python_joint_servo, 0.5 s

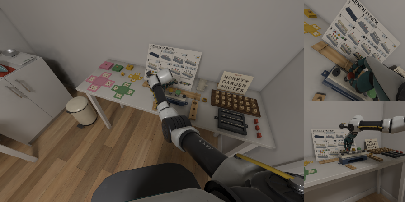R joints 44 -7 49 -29 -62 40, 672 -215 913, 2 -2 -100, 87 -49 3, 10, tips 15 34 123, 30 63 126, 5 56 124, -10 43 56, -22 42 51. Torso joints 419. Base. Camera 71 -17 1517, 63 -11 -77, -17 -99 0
arm.servo_j([0.774, -0.123, 0.849, -0.509, -1.076, 0.694])
arm.gripper.move(0.010)
arm.move_thumb(0.015, 0.034, 0.123)
arm.move_index(0.030, 0.063, 0.126)
arm.move_middle(0.005, 0.056, 0.124)
arm.move_ring(-0.010, 0.043, 0.056)
arm.move_little(-0.022, 0.042, 0.051)
torso.move(0.419)
base.move(0.000, 0.000, 0.000)

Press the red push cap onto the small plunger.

arm.servo_j([0.774, -0.123, 0.851, -0.503, -1.076, 0.694])
arm.gripper.move(0.000)
arm.move_thumb(0.018, 0.056, 0.114)
arm.move_index(0.020, 0.038, 0.115)
arm.move_middle(0.006, 0.049, 0.121)
arm.move_ring(-0.010, 0.043, 0.055)
arm.move_little(-0.021, 0.041, 0.051)
